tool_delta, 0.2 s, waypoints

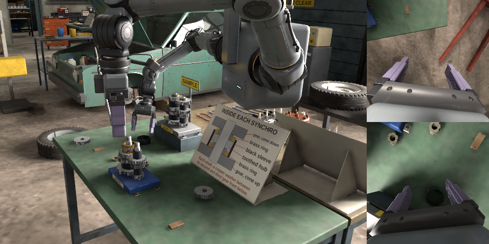R -197 641 1655, -11 93 -36, -95 0 32, 86. L -149 286 775, 0 100 0, 22 0 -97, 94. Base. Camera 732, 0 34 94, 100 -1 0

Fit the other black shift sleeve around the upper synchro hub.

R469509507501497498500 L500500500 B500500500
